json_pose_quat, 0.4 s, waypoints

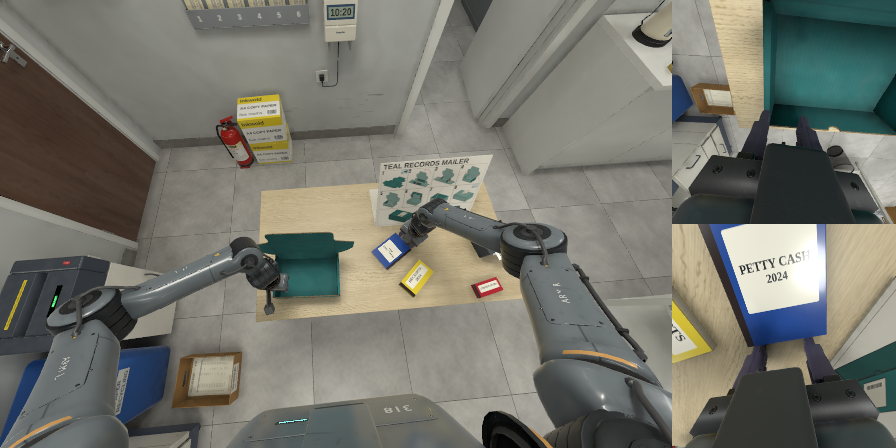R 469 -336 815, 0 0 -100, 85 53 0, 54. L 310 191 913, -9 1 -100, -15 -99 1, 40. Base. Camera 215 -5 1746, 36 -3 -93, -9 -100 0
{"right": {"position": [0.469, -0.336, 0.815], "rotation": [0.001, -0.482, -0.876, 0.001], "gripper": 0.054}, "left": {"position": [0.310, 0.191, 0.913], "rotation": [0.001, 0.996, -0.077, -0.046], "gripper": 0.040}, "base": [0.000, 0.000, 0.000]}

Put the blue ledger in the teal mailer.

{"right": {"position": [0.435, -0.281, 0.816], "rotation": [0.000, -0.479, -0.878, 0.001]}, "left": {"position": [0.315, 0.084, 0.919], "rotation": [-0.001, 0.946, -0.322, -0.023], "gripper": 0.000}}
